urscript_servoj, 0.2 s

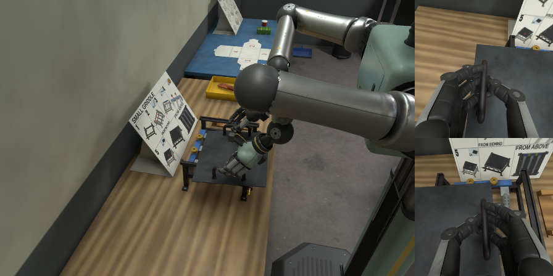R joints 93 39 -112 130 -70 -52 -95, 517 -157 207, 64 2 -77, 4 -100 1, 0, tips 0 -9 143, 23 9 146, 0 9 146, -23 -11 138. L joints 105 10 -125 127 -76 -43 -58, 505 90 209, 65 4 -76, 6 -100 0, 0, tips 0 7 143, 23 -9 145, 0 -4 146, -23 12 137. Torso joints 816. Base. Camera 388 836 933, 18 -76 -62, -97 -23 -1
servoj([1.6199, 0.6842, -1.9613, 2.2761, -1.2162, -0.8992, -1.6623]) # right
rq_move(255) # right
set_thumb([0.000, -0.009, 0.143]) # right
set_index([0.023, 0.009, 0.146]) # right
set_middle([0.000, 0.009, 0.146]) # right
set_ring([-0.023, -0.011, 0.138]) # right
servoj([1.8325, 0.1812, -2.1904, 2.2138, -1.3231, -0.7523, -1.0055]) # left
rq_move(255) # left
set_thumb([0.000, 0.007, 0.143]) # left
set_index([0.023, -0.009, 0.145]) # left
set_middle([0.000, -0.004, 0.146]) # left
set_ring([-0.023, 0.012, 0.137]) # left
set_torso([0.816])
set_base([0.000, 0.000, 0.0000])

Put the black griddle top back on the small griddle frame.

servoj([1.6257, 0.8627, -1.9839, 2.3455, -1.1240, -0.9195, -1.8123]) # right
set_thumb([0.000, 0.026, 0.117]) # right
set_index([0.023, -0.016, 0.133]) # right
set_middle([0.000, -0.014, 0.134]) # right
set_ring([-0.023, -0.012, 0.138]) # right
servoj([1.8527, 0.0636, -2.1779, 2.1701, -1.3046, -0.6928, -0.9772]) # left
set_thumb([0.000, -0.028, 0.116]) # left
set_index([0.023, 0.015, 0.133]) # left
set_middle([0.000, 0.016, 0.134]) # left
set_torso([0.817])
set_base([0.000, 0.000, 0.0003])
